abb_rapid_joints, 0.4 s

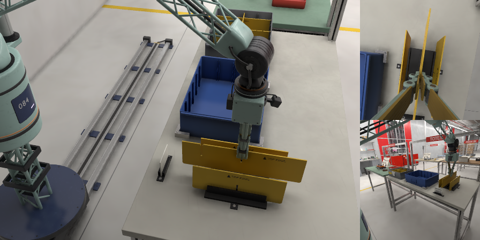R joints 8 60 64 0 56 -9, 1022 -146 147, 0 0 -100, 1 -100 0, 3. Torso joints 237. Camera 1047 -994 985, -20 73 -65, 97 25 -1
MoveAbsJ [8.4,59.5,63.8,0.0,56.5,-8.9], vmax, fine, tool0;
g_MoveTo 3.0;
Set_torso [236.8];

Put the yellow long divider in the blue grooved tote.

MoveAbsJ [7.6,55.0,62.7,0.0,62.2,-3.1], vmax, fine, tool0;
g_MoveTo 0.0;
